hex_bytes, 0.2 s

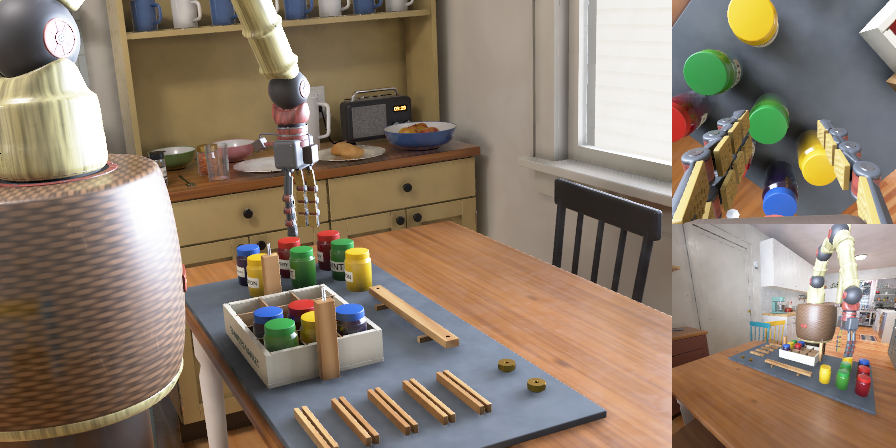R -105 448 1666, 1 100 -2, -39 -1 -92, 66. Camera 608, -2 26 96, 100 7 0

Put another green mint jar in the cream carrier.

79C7248A28077ED7FF80D
